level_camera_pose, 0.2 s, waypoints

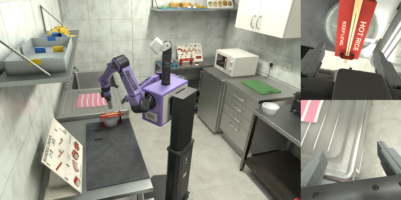R -198 878 1747, -41 67 61, 83 0 56, 94. L -317 798 1526, 12 99 4, -32 0 95, 94. Base. Camera 986, 0 44 90, 100 -1 0
R450720687459567561583500556094 L421699631512599504468500595094 B500500500

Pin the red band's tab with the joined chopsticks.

L418695631512599504468500595094
